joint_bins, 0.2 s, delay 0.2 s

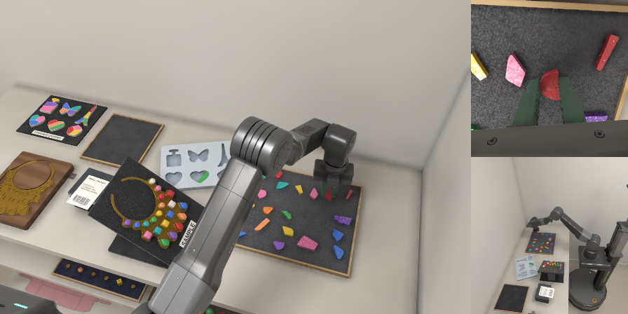R joints 18 65 51 0 65 -24, 683 -267 46, 0 0 -100, 12 -99 0, 20. Torso joints 509. Base. Camera -178 -249 1084, 65 21 -73, 29 -96 -2

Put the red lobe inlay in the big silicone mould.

112 120 144 128 119 155 36 128 128 128 128
